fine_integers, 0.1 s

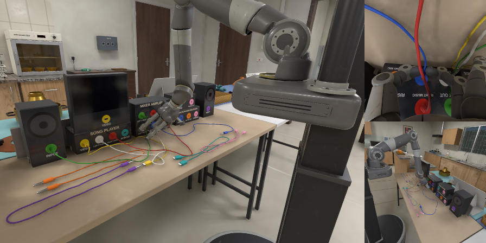R 616 -118 36, 54 -4 -84, 12 99 3, 6, tips 0 -18 158, 30 117 164, 0 10 160, -30 117 164. Base. Camera -7 718 437, 47 -82 -32, -86 -51 4
61617,-11773,3577,1667,25631,-8,560,0,-1843,15763,3034,11673,16394,0,1047,16003,-3034,11662,16403,0,0,0

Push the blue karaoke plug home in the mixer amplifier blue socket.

62518,-11750,3719,1590,25592,20,0,0,303,14374,3034,10993,16865,0,-2180,13403,-3034,10983,16873,7,0,2
